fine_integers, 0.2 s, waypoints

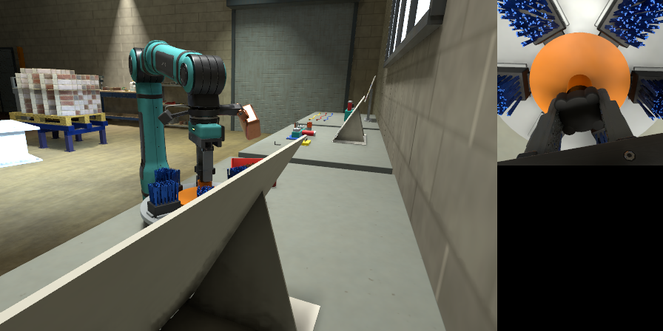R 396 -368 122, 0 0 -100, -60 80 0, 38. Camera 642 -1020 331, -20 94 -26, 98 22 2
39559,-36829,12152,9952,-29791,-25,3831

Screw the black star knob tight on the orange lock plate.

39595,-36843,12125,533,-31400,-43,2720
